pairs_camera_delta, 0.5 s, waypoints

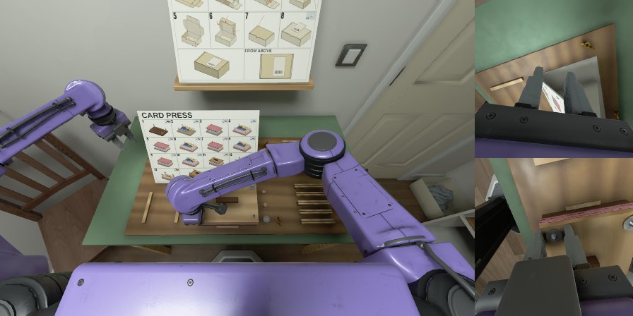R -130 200 620, 0 54 84, 0 -84 54, 32. L -403 -54 657, 0 54 84, 50 -73 47, 34. Base. Head 0 57. Camera 704, 0 -54 -84

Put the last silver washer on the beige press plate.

R: position x=+24 y=-13 z=-19 grip=+2 | L: position x=+0 y=+0 z=+0 | base forward=+0 left=+0 turn_left=+0.0
